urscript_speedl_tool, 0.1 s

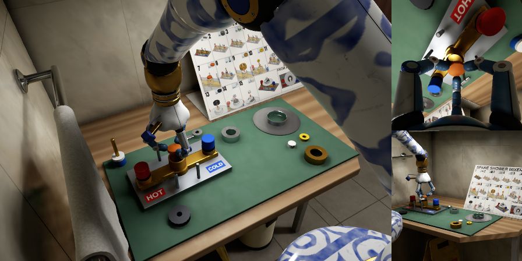R -85 473 506, -1 100 1, -59 -2 81, 29, tips 0 -23 132, 19 11 132, -19 11 132. Camera 566, -4 64 77, 100 6 0

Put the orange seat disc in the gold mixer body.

speedl(in_tool([-0.004, -0.011, 0.031, 0.00, 0.00, 0.00]), a=5)
rq_move(229)
set_thumb([0.000, 0.000, 0.000])
set_index([0.000, 0.000, 0.000])
set_middle([0.000, 0.000, 0.000])
